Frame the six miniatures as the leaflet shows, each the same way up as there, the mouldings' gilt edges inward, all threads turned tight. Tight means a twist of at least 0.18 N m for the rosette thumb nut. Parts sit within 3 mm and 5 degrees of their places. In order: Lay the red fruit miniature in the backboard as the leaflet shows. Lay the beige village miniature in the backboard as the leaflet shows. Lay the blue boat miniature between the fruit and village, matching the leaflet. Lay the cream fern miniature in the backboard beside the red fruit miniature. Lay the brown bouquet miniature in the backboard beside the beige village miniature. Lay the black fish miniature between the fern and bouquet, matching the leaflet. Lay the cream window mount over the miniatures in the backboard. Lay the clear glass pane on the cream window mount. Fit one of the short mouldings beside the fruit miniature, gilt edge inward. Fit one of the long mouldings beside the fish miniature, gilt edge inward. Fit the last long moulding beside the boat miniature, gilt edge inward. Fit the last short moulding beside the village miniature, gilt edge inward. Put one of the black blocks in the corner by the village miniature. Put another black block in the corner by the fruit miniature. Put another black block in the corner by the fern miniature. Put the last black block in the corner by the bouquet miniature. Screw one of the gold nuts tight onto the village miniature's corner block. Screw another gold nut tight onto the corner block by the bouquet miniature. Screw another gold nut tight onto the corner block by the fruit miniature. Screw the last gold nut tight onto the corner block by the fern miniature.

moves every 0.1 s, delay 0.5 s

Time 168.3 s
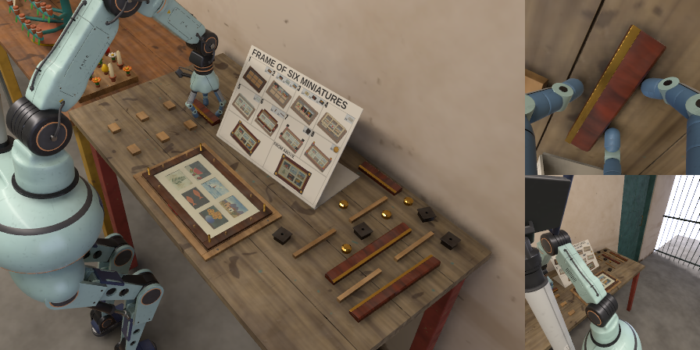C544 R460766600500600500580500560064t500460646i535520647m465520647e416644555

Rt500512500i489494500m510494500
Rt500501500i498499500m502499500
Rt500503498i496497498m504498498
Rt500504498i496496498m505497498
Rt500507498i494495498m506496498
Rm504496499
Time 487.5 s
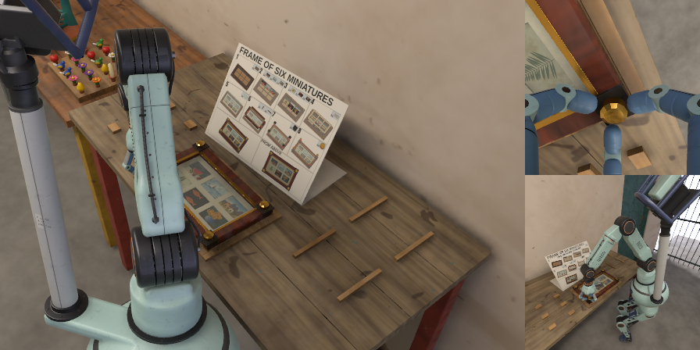C544 R426759523500600500403500525032t500476633i521512633m479512633e447634465

R500501500500446500500
R500501500500446500500
R500501500501453500500
R500501500501463500500
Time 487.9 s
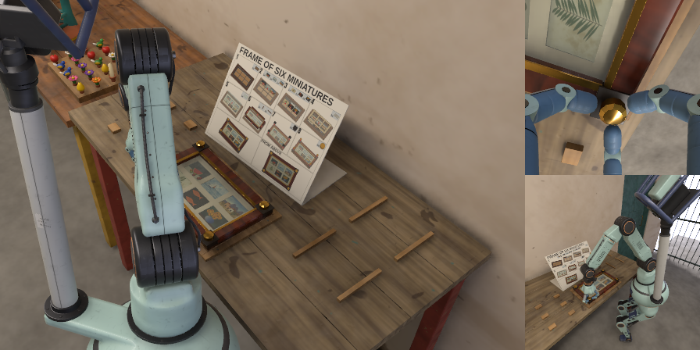C544 R426759523500600500417500445032t500476633i521512633m479512633e447634465

R500501500500479500500
R500500500500493500500
hold
hold
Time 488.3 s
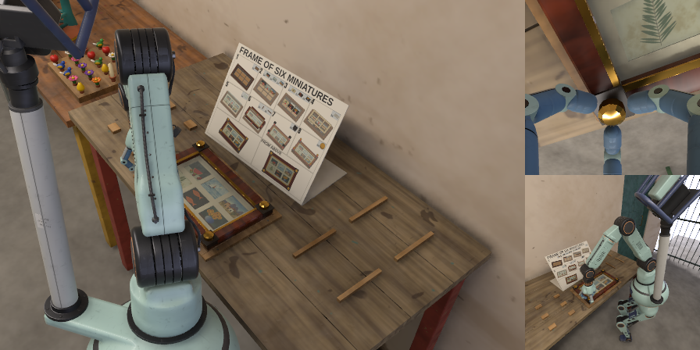C544 R426759523500600500484500401032t500476633i521512633m479512633e447635466

hold
hold
R500501500
hold
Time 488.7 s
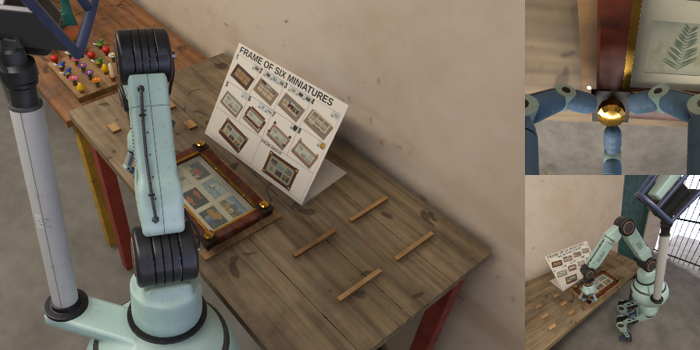C544 R426759523500600500520500402032t500476633i521512633m479512633e447635466

hold
hold
Rt500506500i495497500m505497500
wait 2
Rt500499500i495497500m501500500
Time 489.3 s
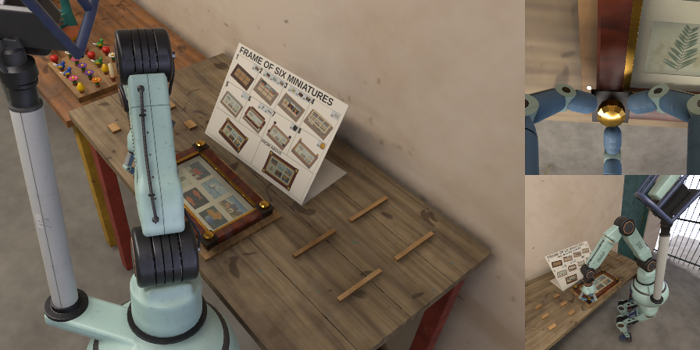C544 R426760523500600501520501402032t500476633i521512633m479512633e447635466

Ri498499499m500500499
Rt500501499i497498498m504497498
Rt500504498i495497496m507496496
Ri496498497m506497497
R500500500500507500500i495498497m506497497
R500500500500519500500
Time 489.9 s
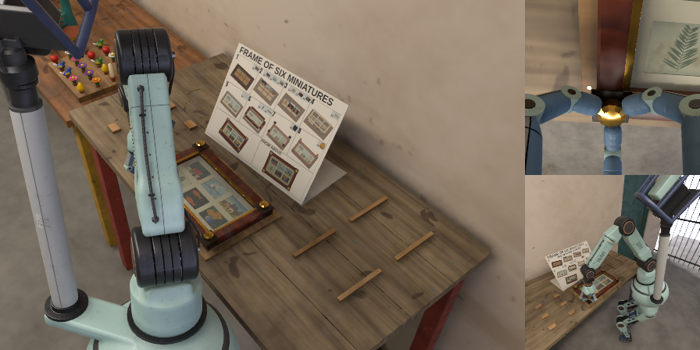C544 R426760523500600500520500402024t500479633i516509633m482510633e447635466

R500499500499533500500
R500499500499545500500
R500500500500553500500t500503498i495498497m505496496
R500500500500555500500i494497497m506495496
R500499500500555500500t500504498i493497496m507494495
R500499500499556500500
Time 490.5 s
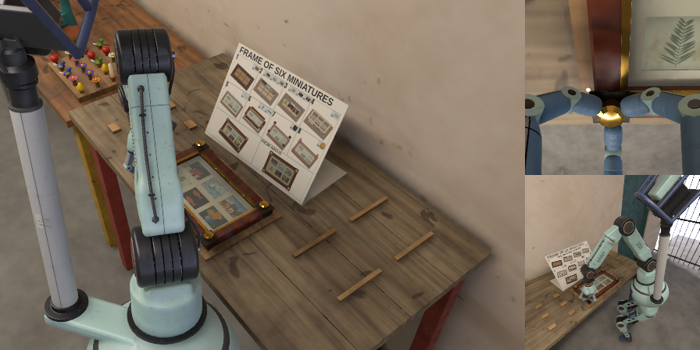C544 R426760523500600501506501400021t500480632i515508632m484510633e447635466

R501499501499555501500
R501499501500555501500
R501499500500555500500
R501499500500555500500
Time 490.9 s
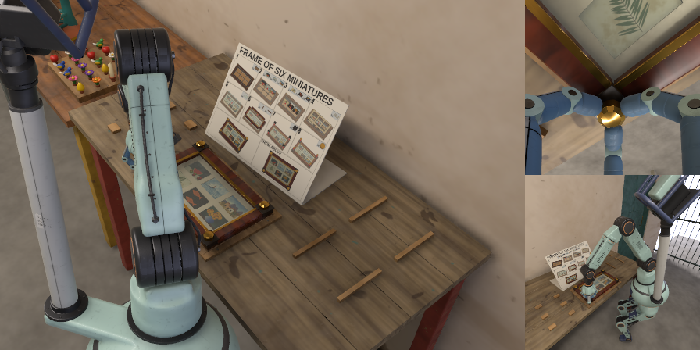C544 R426760523500600500438500422021t500481632i515508632m484510633e447635466

R501499500499555500500
R501499500499554500500
R501500500500555500500
R501500499500556500500
